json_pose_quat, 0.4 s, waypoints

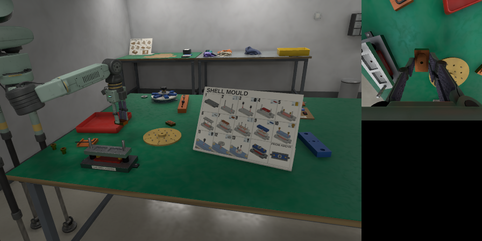R 677 73 140, 1 0 -100, 26 97 0, 33. Base. Camera 1216 -896 552, -22 90 -38, 97 22 -5
{"arm": {"position": [0.677, 0.073, 0.140], "rotation": [0.003, 0.130, 0.992, 0.001], "gripper": 0.033}, "base": [0.000, 0.000, 0.000]}

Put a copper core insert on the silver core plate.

{"arm": {"position": [0.712, -0.087, 0.162], "rotation": [0.002, 0.009, 1.000, 0.000], "gripper": 0.000}}
